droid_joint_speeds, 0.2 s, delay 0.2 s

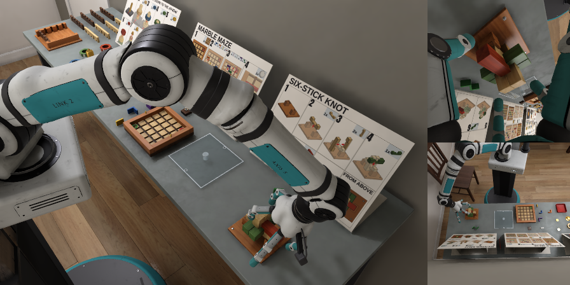R joints 34 59 76 18 65 -149, 562 -254 100, -10 41 -91, -22 88 42, 109, tips 0 -63 147, 113 -37 129, 36 50 147, -37 51 147, -113 -36 129. Torso joints 776. Base. Camera 210 -630 862, 31 66 -69, 91 -42 0

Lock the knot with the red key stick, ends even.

[-0.06, -0.09, 0.18, 0.03, -0.09, 0.01, 0.31, 0.000, 0.000, 0.000, 0.000, 0.000, 0.000, 0.000, 0.000, 0.000, 0.000, 0.000, 0.000, 0.000, 0.000, 0.000, 0.000, 0.000, 0.000, 0.00]
